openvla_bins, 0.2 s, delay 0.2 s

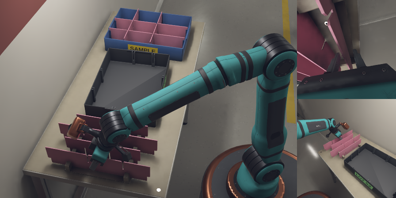R -189 223 1356, -38 60 70, -23 67 -70, 40. Camera 1155, 0 -72 -69

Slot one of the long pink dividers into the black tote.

128 128 128 128 128 128 0
